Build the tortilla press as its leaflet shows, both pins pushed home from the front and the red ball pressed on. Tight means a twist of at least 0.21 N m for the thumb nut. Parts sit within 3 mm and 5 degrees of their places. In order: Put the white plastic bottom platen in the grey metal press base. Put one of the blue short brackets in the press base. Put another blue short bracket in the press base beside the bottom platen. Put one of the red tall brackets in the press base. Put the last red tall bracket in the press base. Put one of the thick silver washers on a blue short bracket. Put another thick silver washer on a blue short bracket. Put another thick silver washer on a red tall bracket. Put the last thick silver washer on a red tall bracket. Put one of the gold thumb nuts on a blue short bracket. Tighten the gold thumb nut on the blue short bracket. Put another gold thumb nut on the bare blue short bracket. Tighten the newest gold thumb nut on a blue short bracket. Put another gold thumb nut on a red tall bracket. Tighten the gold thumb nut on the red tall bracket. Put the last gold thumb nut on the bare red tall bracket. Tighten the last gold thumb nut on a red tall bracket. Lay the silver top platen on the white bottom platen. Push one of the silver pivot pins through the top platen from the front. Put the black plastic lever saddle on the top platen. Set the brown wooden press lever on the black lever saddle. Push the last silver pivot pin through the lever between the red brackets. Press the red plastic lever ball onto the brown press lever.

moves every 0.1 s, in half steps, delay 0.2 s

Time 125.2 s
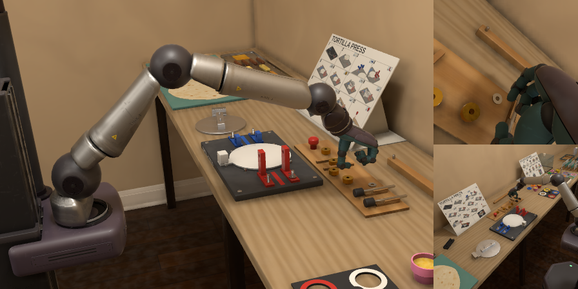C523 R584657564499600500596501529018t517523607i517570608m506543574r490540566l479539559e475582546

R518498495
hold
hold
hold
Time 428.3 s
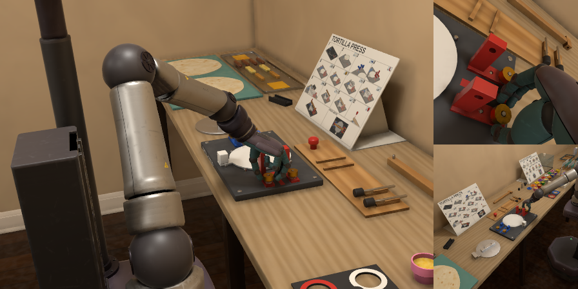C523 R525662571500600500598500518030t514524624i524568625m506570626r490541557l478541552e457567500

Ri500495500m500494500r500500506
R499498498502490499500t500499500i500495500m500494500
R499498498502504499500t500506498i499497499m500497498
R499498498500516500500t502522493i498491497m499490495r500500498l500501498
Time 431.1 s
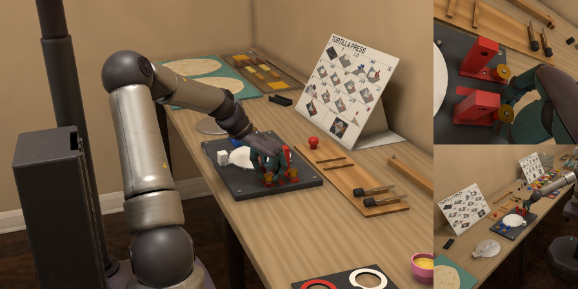C523 R525662572501600501599500484017t514530624i524560625m508565626r490543556l478542551e455571505

R500498491500514500500t511530488m497479490
R500498491500514500500
R500498491500514500500
R500498493500514500500t510530487m502483491
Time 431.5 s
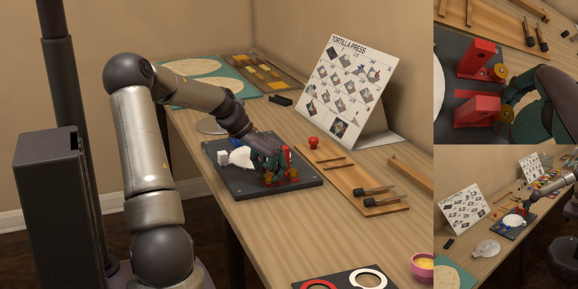C523 R525662572500600501597500477017t514530624i524560625m505565626r490543556l478542551e454572507

R500498493500518500500
R500498493498526501500
R500498496498532501500
R500498496498536501500i497486494m499482491
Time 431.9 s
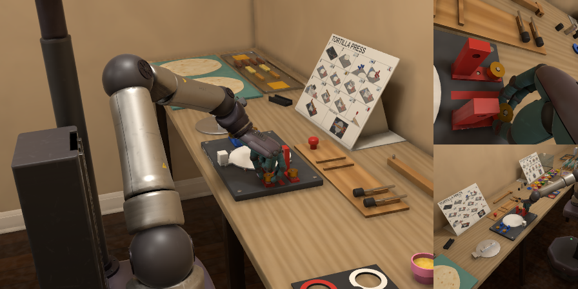C523 R525662572501600501595500469017t515531624i525562625m506564625r490543556l478542551e454574508

R501498495500532500500
R500498493
Rt513531487i496487495m500481491
Rt514532486m501480491
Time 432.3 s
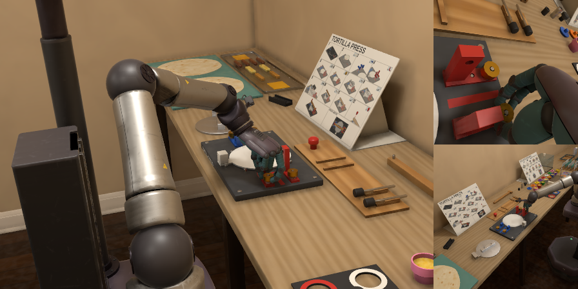C523 R525662572501600500588500452016t512531624i526561624m505564625r490543556l478542551e455577512

hold
hold
R499498498500500500500t514532486i495486495m499480490
hold
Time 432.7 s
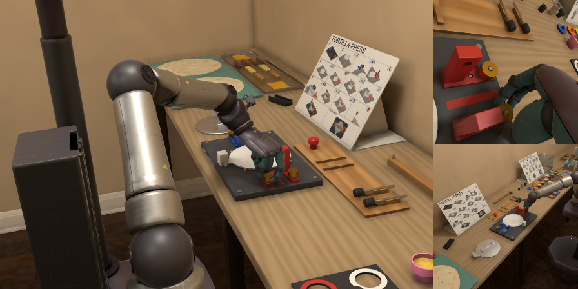C523 R525662572501600500587500451017t512531624i526561625m507564625r490543556l478542551e455578513

hold
Rt515532486i495485494
Rt511521492i497490496m499486494
R500498496500504500500t503505499i499498499m500496499
R500498493500506500500t500498500i500502500m500501500
Rt500497500i500504500m501503500
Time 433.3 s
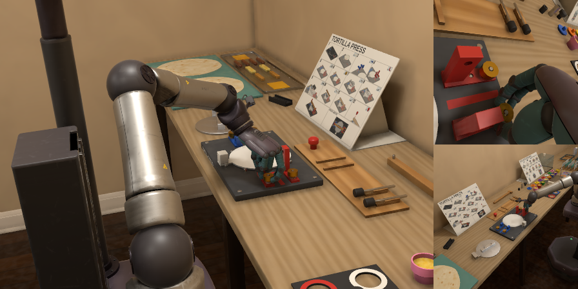C523 R525662572501600500588500452017t512531624i526561625m506565626r490543556l478542551e455578513

Rt501494500i500506500m500507500r500500501l500500501
Rt502494500i499507500m500506500r500500503l501498503
Rt503495500i498505500m500503499r500499503l500499503
Rt502498500r500498506l501498505
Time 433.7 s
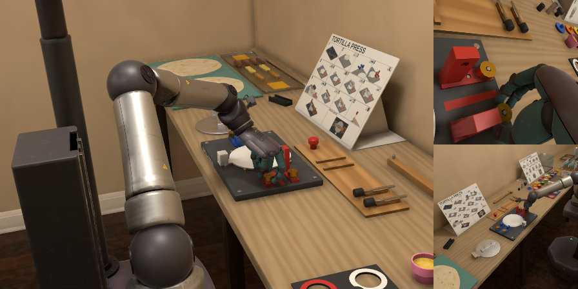C523 R525662571501600500586500450028t512526624i526567625m507570626r490543556l478542551e455578513

Rm500499500r500499504l500499503
Rt501501500r499500504
Rr500500502l500500502
Ri500500501r500500502
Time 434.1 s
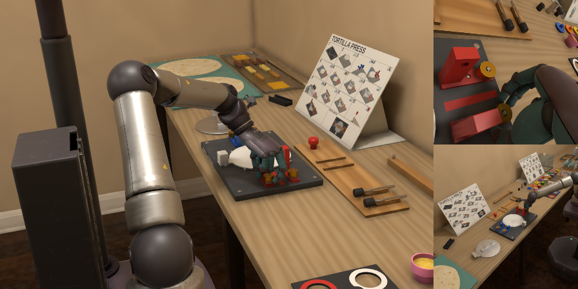C523 R525662571501600500586500449033t514522624i524571625m507571625r490541562l478539556e455578513

Rr500500502
Rl501500502
R501492497r500499501
R501470497r500499501
R504440500
R512408505
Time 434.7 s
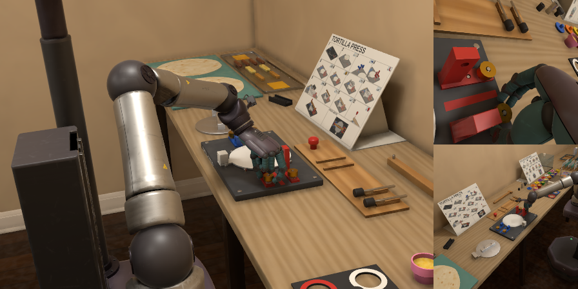C523 R525661571501600500586500449032t515523624i524571626m507571625r490541566l479539559e455578513

R528392512
R550400527
R567424537
R574456541
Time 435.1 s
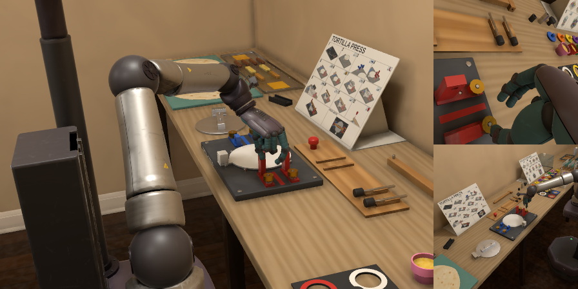C523 R528646573501600500586499449032t515523624i524571626m507571625r490540566l479539560e457575510

R565480534
R540492518
hold
hold
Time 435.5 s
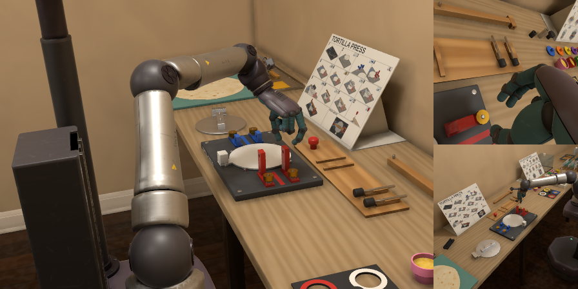C523 R540639580500600500586499449032t515523624i524571626m507571625r490540566l479539560e466579516

hold
hold
B500501500
R499498498 B499505500
B497512500
